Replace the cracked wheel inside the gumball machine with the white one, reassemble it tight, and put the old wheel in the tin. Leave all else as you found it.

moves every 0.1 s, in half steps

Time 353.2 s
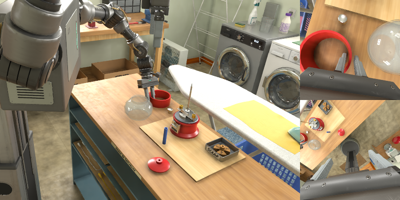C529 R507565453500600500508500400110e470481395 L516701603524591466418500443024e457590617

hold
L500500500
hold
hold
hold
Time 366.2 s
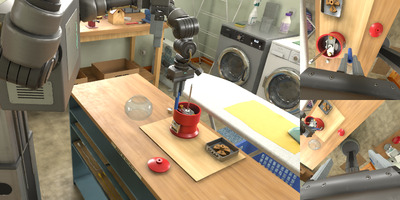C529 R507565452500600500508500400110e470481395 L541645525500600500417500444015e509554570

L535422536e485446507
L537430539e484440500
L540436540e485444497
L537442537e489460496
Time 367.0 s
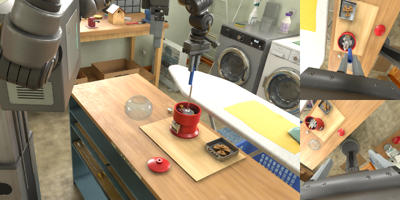C529 R507565453500600500508500400110e470481395 L555622539500600500417500444015e504537570

L509488511
hold
L500498500
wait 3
L500500500
hold
L500500500
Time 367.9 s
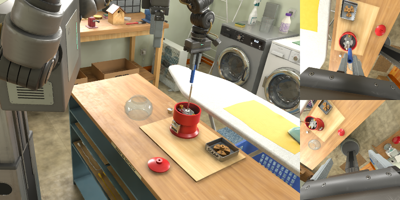C529 R507565453500600500508500400110e470481395 L556621540500600500417500444015e504536569

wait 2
L501500502
L502502506
L505504509
L506504513
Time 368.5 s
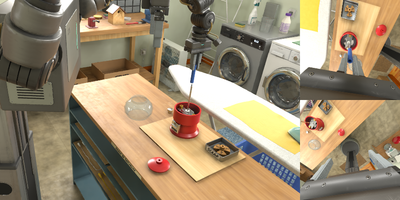C529 R507565453500600500508500400110e470481395 L557622541500600500417500444015e504537570

L506506513
L506510513
L503514507
L501514502
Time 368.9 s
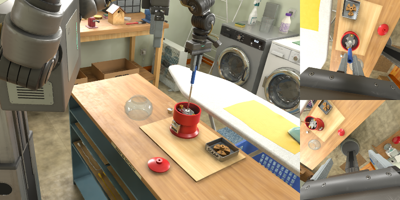C529 R507565453500600500508500400110e470481395 L558624543500600500417500444015e505538570

L500512500
L500510500
L499508498
L499506498
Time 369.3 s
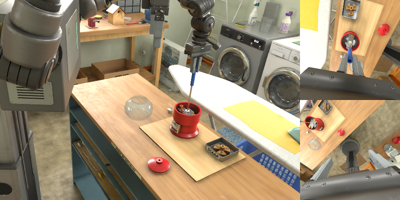C529 R507565453500600500508500400110e470481395 L558626543500600500417500444015e505540570

L500502500
hold
hold
hold
L500504500
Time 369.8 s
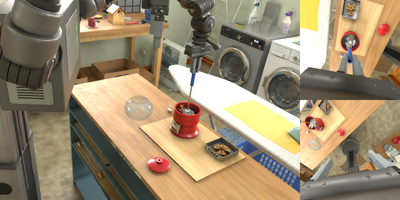C529 R507565453500600500508500400110e470481395 L558627543500600500417500444015e505540571

L500512500
L500522500
L500532500
L500546500
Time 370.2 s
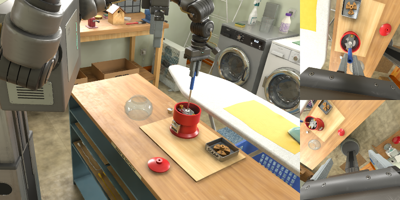C529 R507565453500600500508500400110e470481395 L558632543500600500417500444015e506543571

L500556500
L500566500e510538500
L500574500e510544500
L500578500e512548496
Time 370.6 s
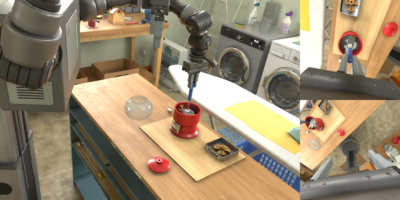C529 R507565453500600500508500400110e470481395 L558647543500600500417500444015e508551571

L500574500e509546498
L500560500e507540497
L500544500e504530499
L500526500e501516502
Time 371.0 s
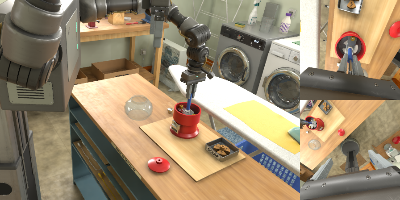C529 R507565453500600500508500400110e470481395 L558659543500600500417500444015e510560570

L500512500e500506503
Le500500500
hold
hold
hold
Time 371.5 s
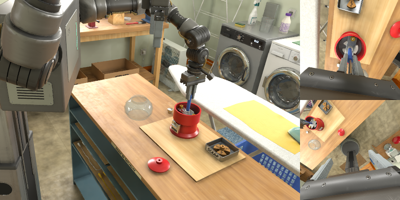C529 R507565453500600500508500400110e470481395 L558660543500600500417500444015e510561569

L500502500498500501521
hold
L500500500500500500500
hold
hold
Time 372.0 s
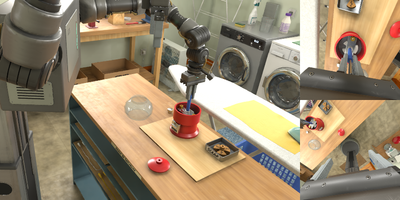C529 R507565453500600500508500400110e470481395 L558660543500600500417500444015e510561569

hold
hold
hold
hold
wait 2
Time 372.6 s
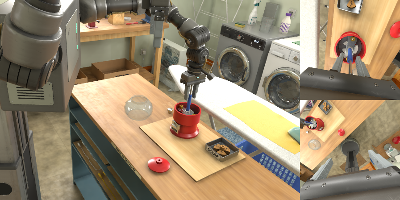C529 R507565453500600500508500400110e470481395 L558660543500600500417500444036e510561569

L497488500
L497474500500500500503
L491466505
L479468512500500500512
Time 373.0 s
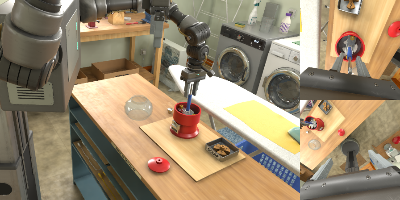C529 R507565453500600500508500400110e470481395 L557655544500600500417500444039e509558571

L461488522
L444510530500500500511
L434526536
L429530540500500500510e464510557
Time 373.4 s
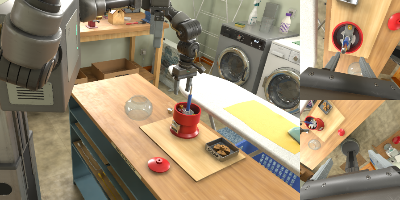C529 R507565453500600500508500400110e470481395 L546656549500600500417500444059e503557582

L426532542e460510558
L423532542500498500512e455512559
L419536540e449528564
L416536542498500501511e442542565
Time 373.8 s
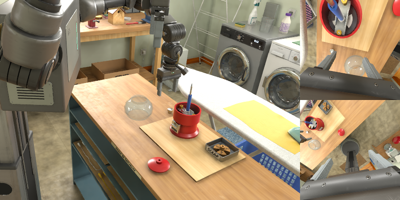C529 R507565452500600500508500400110e470481395 L530663558501600500418500443081e493561595

L414540549
L412542551500500500510
Re500498500 L417536544500500500500e432536553
L425532538500500500506e436534545
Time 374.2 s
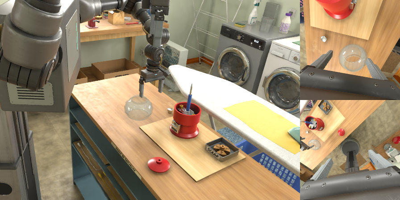C529 R507565453500600500508500400110e470481395 L511672569500600500417500444102e479569608

L440528531e447526533
L453522525e459516523
L468514518
L480508511
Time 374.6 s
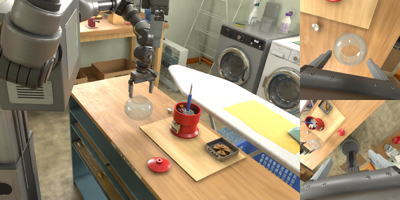C529 R507565453500600500508500400110e470481395 L501677574501600500418500443108e469573614

L491504505
hold
hold
hold
hold
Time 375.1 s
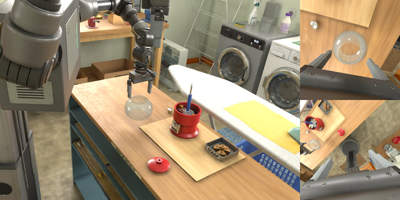C529 R507565453500600500508500400110e470481395 L499677575500600500418500443108e468573615

L502506499
L502514499501500502500
L499526498
L499532498
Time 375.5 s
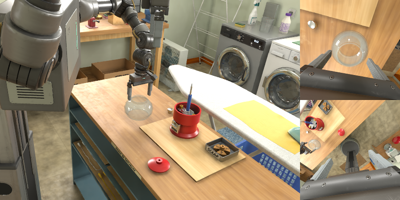C529 R507565453500600500508500400110e470481395 L499681575500600500418500443108e470575614

L500528500
L500518500
L500508500
hold
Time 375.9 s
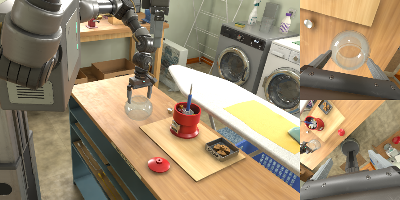C529 R507565453500600500508500400110e470481395 L500685575500600500418500443108e470577613

hold
L500500500500500500470
hold
hold
hold
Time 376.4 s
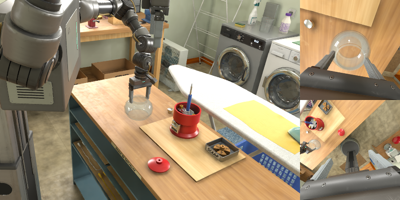C529 R507565453500600500508500400110e470481395 L500685575500600500418500443083e470577613

hold
hold
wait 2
L499488498
L502472499
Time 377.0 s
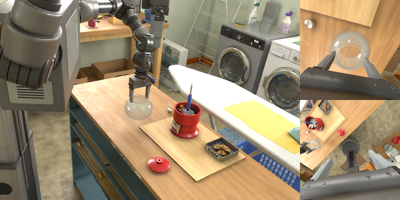C529 R507565453500600500508500400110e470481395 L500683575500600500418500443083e470577613

L509452495
L520432489
L532416482e516452495
Re500502500 L542408476e523444487
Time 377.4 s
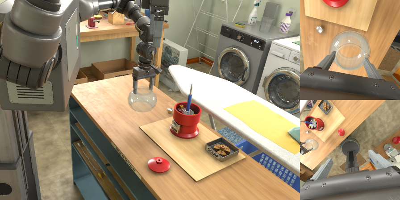C529 R507565453500600500508500400110e470481395 L505668572500600500418500443083e471570613

L545406473500500500500e528446480
L547404472e525444483
L548404474e525444480
L548404474e525432474
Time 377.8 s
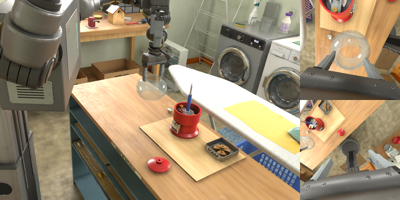C529 R507565453500600500508500400110e470481395 L515648566500600500418500443083e477558609

L547406475e525426467
L548404474e523418461
L547406472e520420458
L547408472e517430458
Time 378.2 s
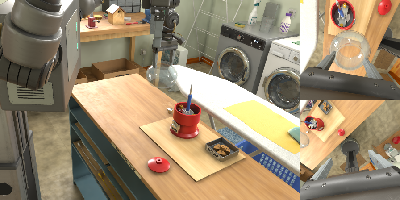C529 R507565453500600500508500400110e470481395 L525627561500600500418500443083e482541601

L548420474e519436454
L553432473e522440448
L554448471e527458447
L557466469e532476448
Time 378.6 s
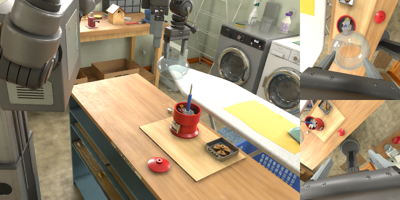C529 R507565453500600500508500400110e470481395 L536614555500600500418500443083e487529590

L559484468
L560496466
L557506469
L551510471
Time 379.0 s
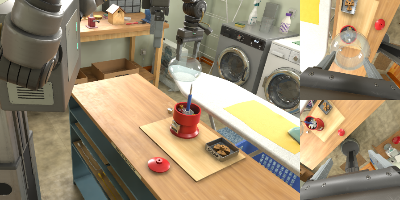C529 R507565453500600500508500400110e470481395 L549614548499600500418500443083e496529578

L541510477
L532506482
L521504488
L512500493
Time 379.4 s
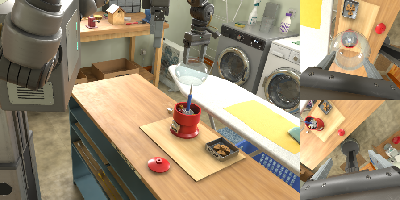C529 R507565453500600500508500400110e470481395 L555615545500600500418500443083e501531571

hold
hold
L498500501
hold
hold
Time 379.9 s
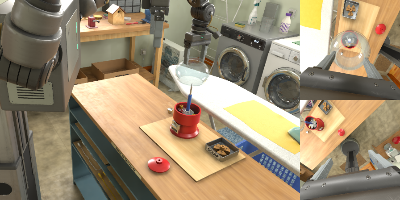C529 R507565453500600500508500400110e470481395 L556615544500600500418500443083e501531570

L500498500
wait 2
L505506496
L508516494500502500500
L508538494
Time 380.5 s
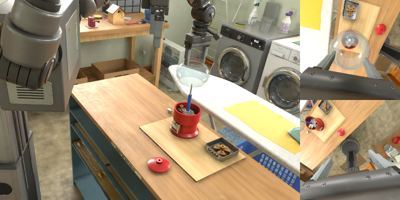C529 R507565453500600500508500400110e470481395 L557617544500600500417500444083e502532570

L507560497
L503580497e515544503
L500588500e515548503
L500584500e514550504
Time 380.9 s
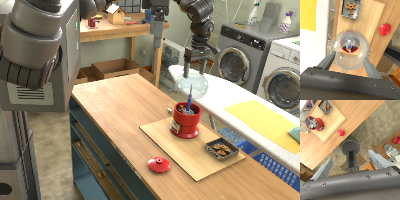C529 R507565453500600500508500400110e470481395 L558633543500600500417500444083e506542570

L500576500e513548503
L499562498e510542502
L499548498e507530499
L499530498
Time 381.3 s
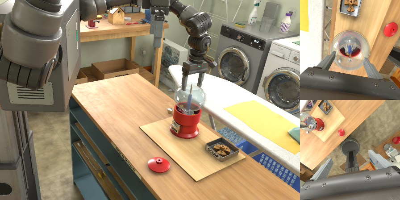C529 R507565453500600500508500400110e470481395 L558647543500600500417500444083e508551570

L500518500
L500506500
hold
hold
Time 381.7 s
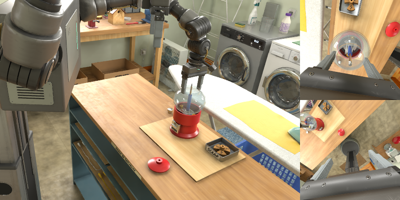C529 R507565453500600500508500400110e470481395 L558650543500600500417500444083e509552569

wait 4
L499502498
L497506500499498498500
L497510500
L500510500500500500500
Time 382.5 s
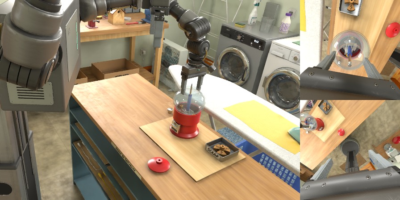C529 R507565453500600500508500400110e470481395 L557651543500600499418500443083e509553570

L500508500
L500504500
hold
hold
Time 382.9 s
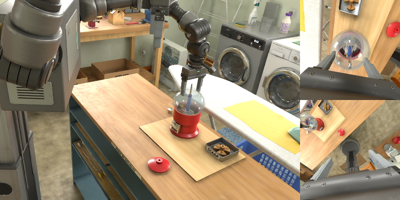C529 R507565452500600500508500400110e470481395 L557653543500600500417500444083e509554570

hold
L500502500500500500526
hold
hold
L500500500499500498500
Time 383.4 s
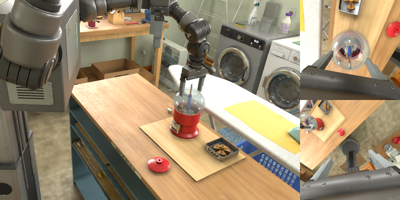C529 R507565453500600500508500400110e470481395 L557653543500600500417500444106e509554569

hold
hold
hold
hold
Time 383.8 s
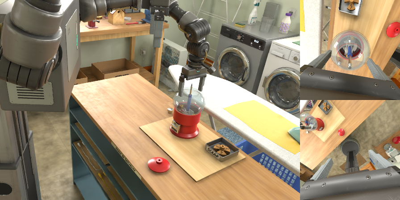C529 R507565453500600500508500400110e470481395 L557653543500600500417500444109e509554570

L499488498
L499474496
L496466483
L494468464501500502491
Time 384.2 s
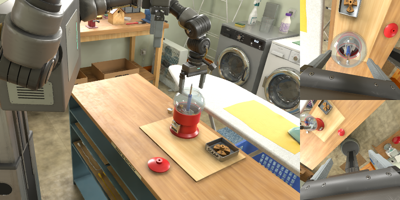C529 R507565453500600500508500400110e470481395 L557648541500600500417500444109e509552570

L491472438
L490482418500500500484
L485490412
L483498416500500500493
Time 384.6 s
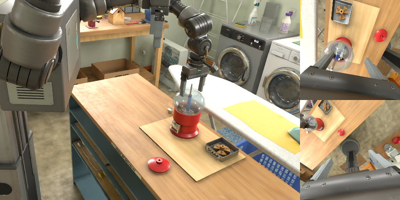C529 R507565452500600500508500400110e470481395 L555644524500600500417500444087e511549562

L478510420
L474524423500500500493
L469540430
L463554435498500501492
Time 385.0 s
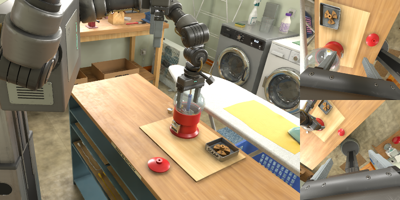C529 R507565453500600500508500400110e470481395 L549650508500600500417500444073e515554553

L459568440
L455578441500500500492e513552459
L452582444e512552457
L452582444500500500492
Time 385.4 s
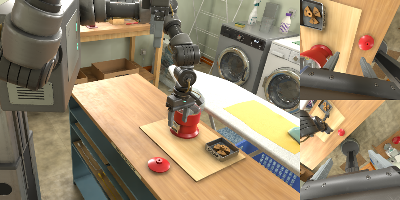C529 R507565453500600500508500400110e470481395 L539667495500600500418500443057e518565544

L455582444
L454580447499500498493
L457572450
L462566456500500500497
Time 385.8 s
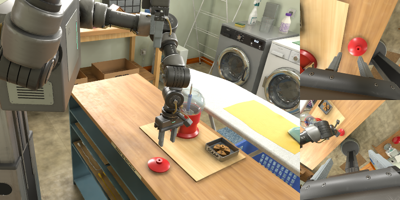C529 R507565453500600500508500400110e470481395 L529684484500600500417500444045e518579535

L470554463
L476542470
L485528481
L490516490e498508488
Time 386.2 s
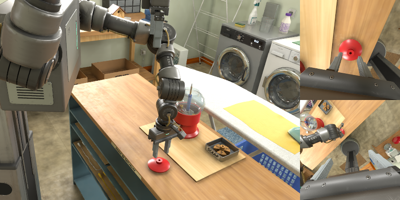C529 R507565452500600500508500400110e470481395 L525692479500600500418500443046e517587528

L496506495
L499502498
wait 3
L501502502
L501508502
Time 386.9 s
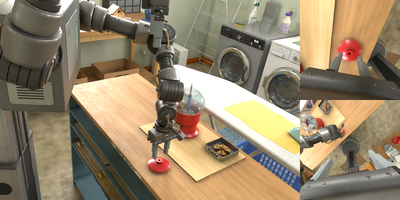C529 R507565453500600500508500400110e470481395 L525693478500600500418500443046e517588527

L498518501
L500526500
L500530500
L498530501
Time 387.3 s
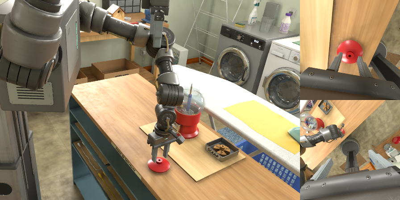C529 R507565453500600500508500400110e470481395 L525698478500600500418500443046e516592526

L498522501
L500512500
L500506500
hold
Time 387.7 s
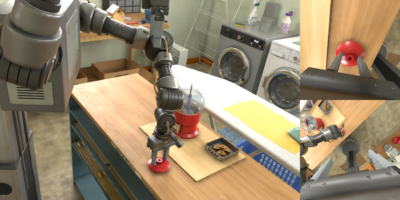C529 R507565453500600500508500400110e470481395 L525701479500600500418500443046e515594526

hold
L500498500500500500475
hold
hold
hold
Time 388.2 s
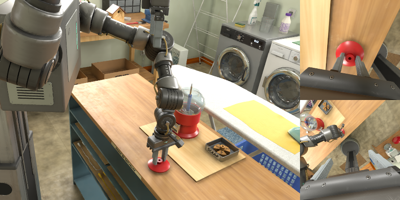C529 R507565453500600500508500400110e470481395 L525701479500600500418500443027e515594526

hold
hold
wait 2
L499488498
L501472502
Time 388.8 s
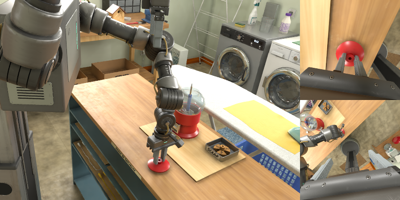C529 R507565453500600500508500400110e470481395 L524701478500600500418500443025e515594526

L510452510
L520438522498500501500e513446526
L536424535
L547418545
